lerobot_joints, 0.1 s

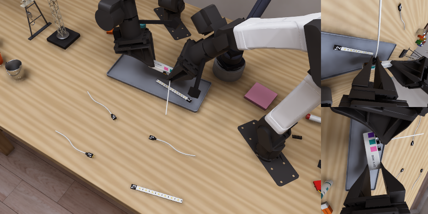R joints 35 1 114 55 72 64, 248 -58 93, -4 34 -94, 47 84 29, 31. L joints 77 -10 136 20 109 -61, 220 13 74, 43 -45 -78, 58 -52 62, 11. Camera 505 520 741, -26 -52 -81, -91 42 2
{"right_j1.pos": 35.3, "right_j2.pos": 1.2, "right_j3.pos": 114.2, "right_j4.pos": 54.5, "right_j5.pos": 72.4, "right_j6.pos": 64.4, "right_grip.pos": 42, "left_j1.pos": 77.1, "left_j2.pos": -10.1, "left_j3.pos": 135.9, "left_j4.pos": 19.9, "left_j5.pos": 108.9, "left_j6.pos": -61.4, "left_grip.pos": 14}

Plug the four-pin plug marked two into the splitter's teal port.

{"right_j1.pos": 35.3, "right_j2.pos": 1.4, "right_j3.pos": 114.1, "right_j4.pos": 54.5, "right_j5.pos": 72.5, "right_j6.pos": 64.5, "right_grip.pos": 28, "left_j1.pos": 77.5, "left_j2.pos": -10.6, "left_j3.pos": 137.6, "left_j4.pos": 17.1, "left_j5.pos": 109.1, "left_j6.pos": -61.8, "left_grip.pos": 1}
